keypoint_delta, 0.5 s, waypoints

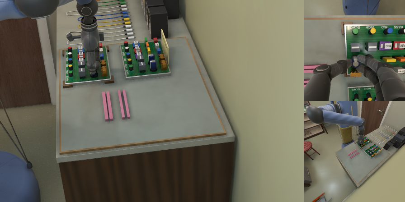R -256 1043 1657, -2 100 5, -6 -5 100, 11, tips 0 -17 175, 15 16 177, -15 16 177. Base. Camera 1112, -2 59 81, 100 3 0

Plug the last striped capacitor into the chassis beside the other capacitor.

R500500500500500492499499509t500496500i500504500m500504500 B500500500
